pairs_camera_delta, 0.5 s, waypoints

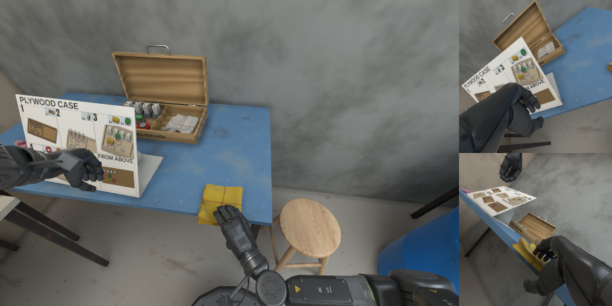R -26 222 578, -37 0 93, -34 -93 -14, 55, tips 15 12 124, 21 82 125, 4 82 125, -13 82 122, -28 84 109. L -342 74 461, 0 69 72, 8 72 -69, 17, tips 15 -31 124, 21 -63 125, 4 -62 125, -13 -63 122, -28 -65 109. Base. Head 0 42. Camera 561, 0 -69 -72

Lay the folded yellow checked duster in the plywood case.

R: position x=-6 y=-17 z=-5 rotation rx=-0.1 ry=-0.1 rz=+0.1 grip=-16 thumb thumb_x=+0 thumb_y=+7 thumb_z=+0 index index_x=+0 index_y=-10 index_z=+0 middle middle_x=+0 middle_y=-9 middle_z=+0 ring ring_x=+0 ring_y=-10 ring_z=+0 little little_x=+0 little_y=-8 little_z=+0 | L: position x=+0 y=+0 z=+0 rotation rx=-0.1 ry=+0.0 rz=+0.0 grip=+1 thumb thumb_x=+0 thumb_y=+1 thumb_z=+0 index index_x=+0 index_y=-1 index_z=-1 middle middle_x=+0 middle_y=-1 middle_z=+0 ring ring_x=+0 ring_y=+1 ring_z=+0 little little_x=+0 little_y=+1 little_z=+0 | base forward=+0 left=+0 turn_left=+0.0 | head pan=-0.1 tilt=+0.0
